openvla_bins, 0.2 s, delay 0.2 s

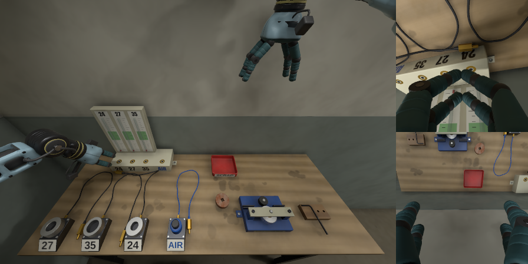R 199 -166 381, 0 76 66, -100 1 -1, 112, tips 19 -66 131, 19 66 131, -19 66 131, -19 -66 131. L -379 118 564, 15 40 90, -96 -17 24, 0, tips 19 5 131, 19 -8 131, -19 -6 130, -19 8 130. Base. Camera 582, 0 -75 -66

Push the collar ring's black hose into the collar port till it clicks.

128 128 128 128 128 128 255 128 128 128 128 128 128 128 128 128 128 128 128 128 128 132 134 129 128 1 128 128 128 128 128 128 128 128 128 128 128 128 128 128 128
